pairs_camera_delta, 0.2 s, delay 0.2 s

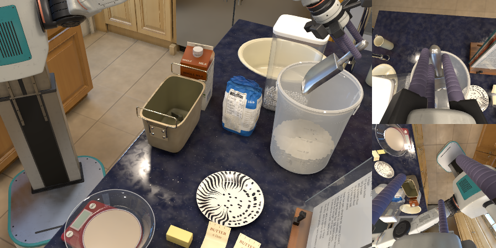R -455 -257 823, -1 72 69, -95 20 -22, 116. L 441 -191 1002, 68 61 41, -13 65 -75, 31. Camera 963, 0 -72 -69

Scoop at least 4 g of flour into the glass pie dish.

R: position x=-1 y=+0 z=+0 rotation rx=+0.0 ry=+0.1 rz=-0.1 | L: position x=-1 y=+1 z=+1 rotation rx=+0.0 ry=+0.1 rz=-0.1 grip=-30
